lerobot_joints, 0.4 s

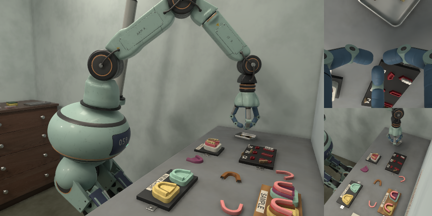R joints -15 35 91 -3 42 40, 510 148 792, 3 2 -100, 93 -38 2, 16, tips 0 -16 133, 14 8 133, -14 8 133. Torso joints 186. Base. Camera 464 -772 1008, -32 93 -16, 95 33 2
{"j1.pos": -15.2, "j2.pos": 35.0, "j3.pos": 91.0, "j4.pos": -3.3, "j5.pos": 41.8, "j6.pos": 39.6, "grip.pos": 11, "thumb_x.pos": 0.0, "thumb_y.pos": -15.9, "thumb_z.pos": 132.6, "index_x.pos": 14.0, "index_y.pos": 8.1, "index_z.pos": 132.9, "middle_x.pos": -13.8, "middle_y.pos": 7.7, "middle_z.pos": 132.6, "t1.pos": 186.2, "forward.pos": 0.0, "left.pos": 0.0, "turn_left.pos": 0.0}

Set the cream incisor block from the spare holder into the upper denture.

{"j1.pos": -11.8, "j2.pos": 34.0, "j3.pos": 92.9, "j4.pos": -2.6, "j5.pos": 40.0, "j6.pos": 52.8, "grip.pos": 11, "thumb_x.pos": 0.0, "thumb_y.pos": -15.8, "thumb_z.pos": 132.6, "index_x.pos": 13.9, "index_y.pos": 7.9, "index_z.pos": 133.0, "middle_x.pos": -13.7, "middle_y.pos": 7.6, "middle_z.pos": 132.7, "t1.pos": 186.2, "forward.pos": 0.0, "left.pos": 0.0, "turn_left.pos": 0.0}
